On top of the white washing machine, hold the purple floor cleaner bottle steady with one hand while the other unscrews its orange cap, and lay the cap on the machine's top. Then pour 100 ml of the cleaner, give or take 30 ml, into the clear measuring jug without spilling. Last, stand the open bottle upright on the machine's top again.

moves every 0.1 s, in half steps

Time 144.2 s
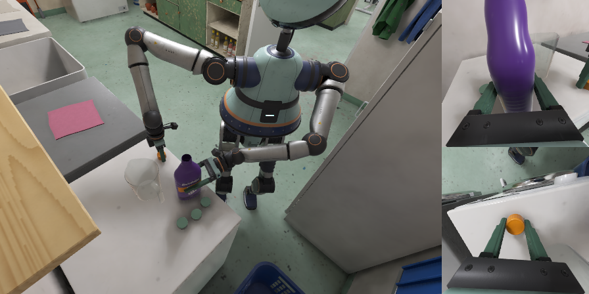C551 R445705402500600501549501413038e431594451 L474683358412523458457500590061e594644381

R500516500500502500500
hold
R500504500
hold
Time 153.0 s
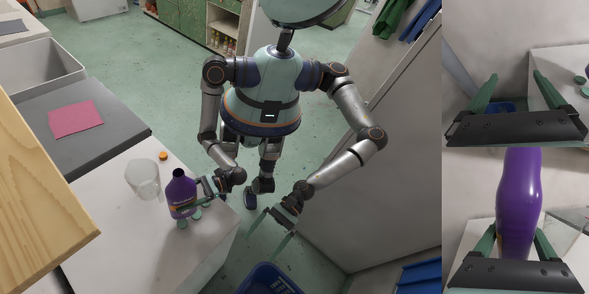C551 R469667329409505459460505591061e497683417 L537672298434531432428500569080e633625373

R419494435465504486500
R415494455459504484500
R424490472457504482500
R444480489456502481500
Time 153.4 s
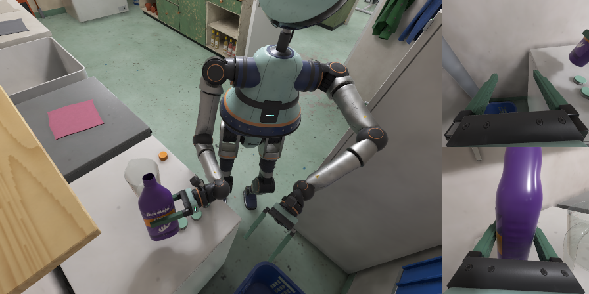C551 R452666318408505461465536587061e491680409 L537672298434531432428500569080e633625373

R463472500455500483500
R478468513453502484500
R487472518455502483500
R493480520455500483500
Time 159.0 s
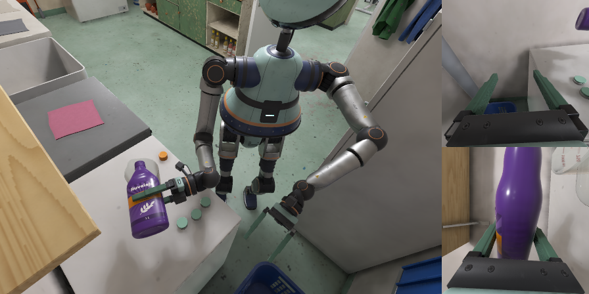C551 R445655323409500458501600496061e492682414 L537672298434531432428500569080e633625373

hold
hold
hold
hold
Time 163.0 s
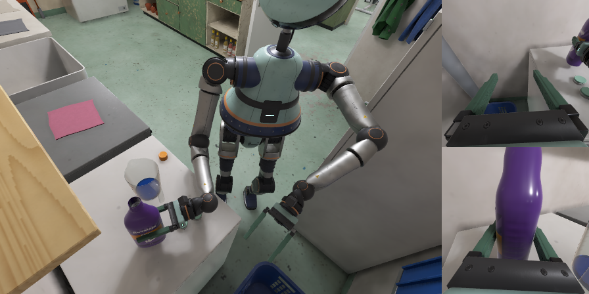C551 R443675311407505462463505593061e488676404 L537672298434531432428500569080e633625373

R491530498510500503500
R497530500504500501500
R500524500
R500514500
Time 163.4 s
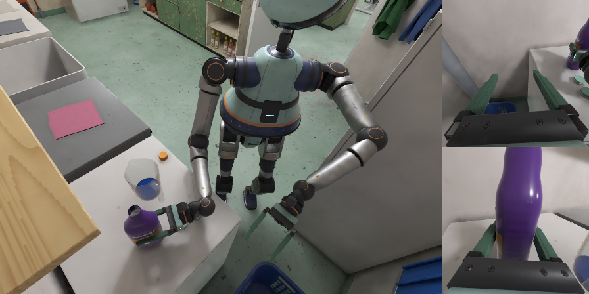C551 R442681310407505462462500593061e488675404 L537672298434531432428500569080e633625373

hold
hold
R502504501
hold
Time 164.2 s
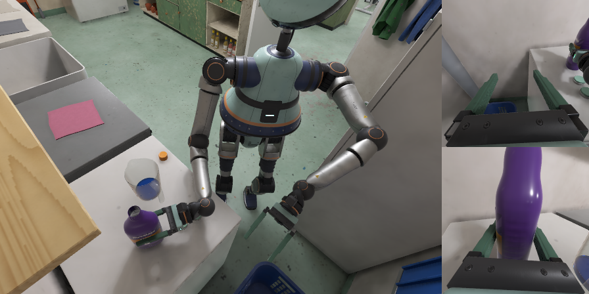C551 R442681310408505462462500593061e488675403 L537672298434531432428500569080e633625373

hold
R500498500
hold
hold
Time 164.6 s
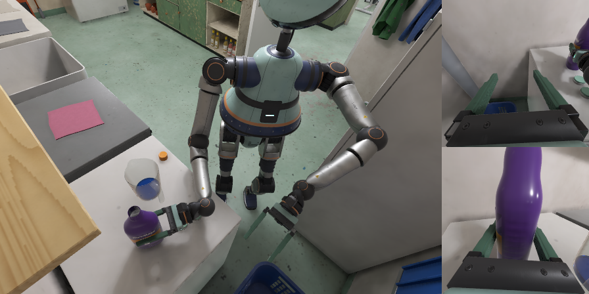C551 R442681310408505462462500593061e488675403 L537672298434531432428500569080e633625373

hold
hold
hold
hold
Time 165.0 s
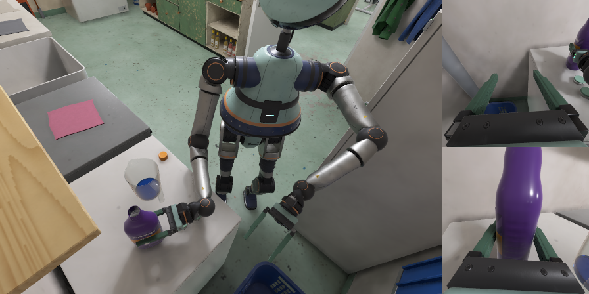C551 R442681310408505462462500593061e488675403 L537672298434531432428500569080e633625373

hold
hold
R500500500500500500519
hold
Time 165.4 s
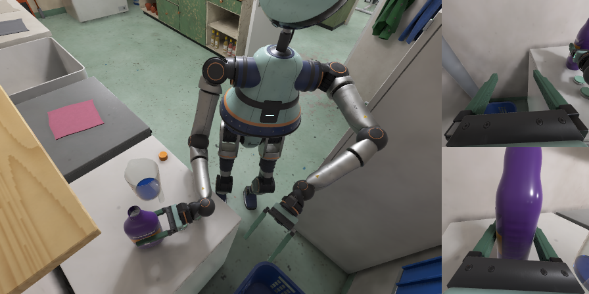C551 R442681310407505462462500593063e488675403 L537672298434531432428500569080e633625373

hold
hold
hold
hold
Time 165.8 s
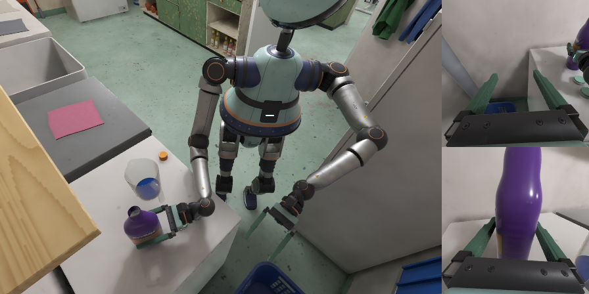C551 R442681310408505462462500593080e488675403 L537672298434531432428500569080e633625373

R506500502
R522502511
R544502519
R562494526
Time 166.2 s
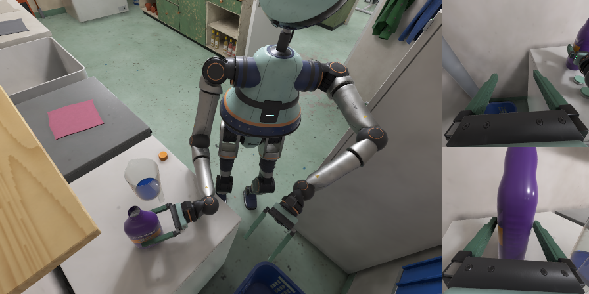C551 R447681312408505462462500593080e490677405 L537672298434531432428500569080e633625373

R574486531
R578472532
R572466529502502501500
R552468523
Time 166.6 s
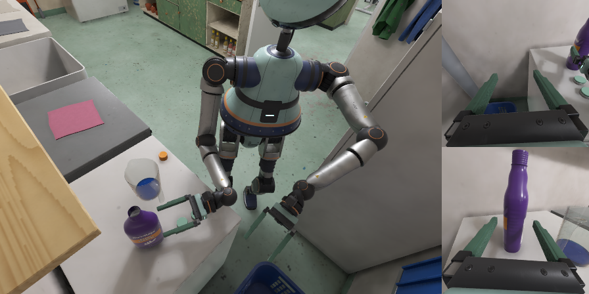C551 R463676319407505462462499593080e496680409 L537672298434531432428500569080e633625373

R532476514
R515488507
R504496501
hold
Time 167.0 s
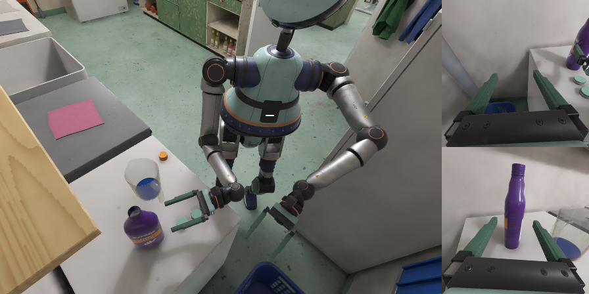C551 R467673321407505463463499593080e498680409 L537672298434531432428500569080e633625373

hold
hold
hold
hold
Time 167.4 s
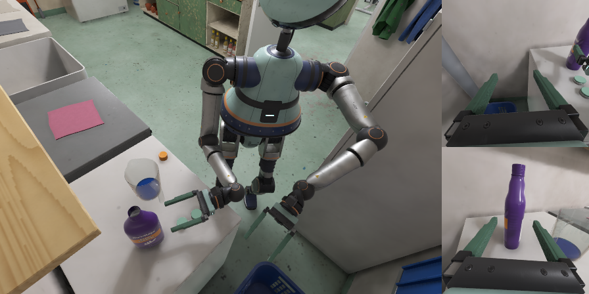C551 R467673321407505463463499593080e498680409 L537672298434531432428500569080e633625373

hold
hold
hold
hold
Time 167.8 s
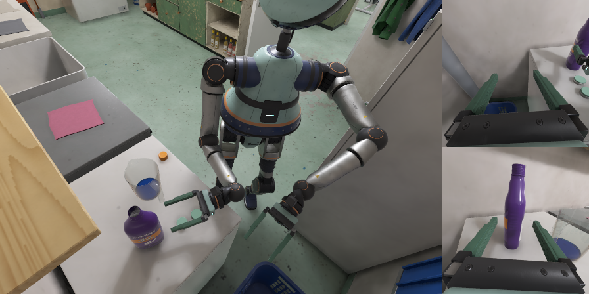C551 R467673321407505463463499593080e498680409 L537672298434531432428500569080e633625373

hold
hold
hold
hold
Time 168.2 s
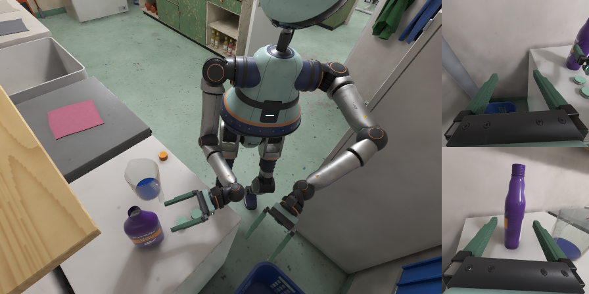C551 R467673321407505463463499593080e498680409 L537672298434531432428500569080e633625373

hold
hold
hold
hold
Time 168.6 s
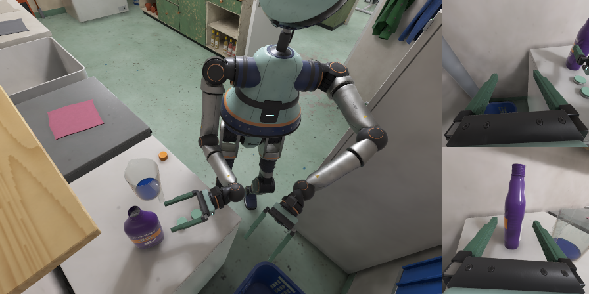C551 R467673321407505463463499593080e498680409 L537672298434531432428500569080e633625373

done
